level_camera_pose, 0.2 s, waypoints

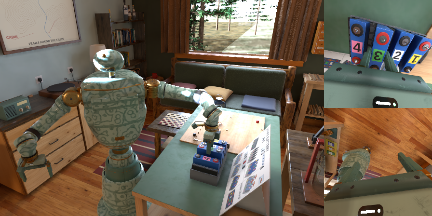R -641 752 851, -3 100 9, -96 0 -26, 110. L 235 665 935, 1 100 -1, 44 0 90, 36. Base. Camera 802, -1 41 91, 100 2 0
R340688463497600509404500474110 L559666484501600499544500590036 B500500500

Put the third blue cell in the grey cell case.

L559667484501600499544500590026
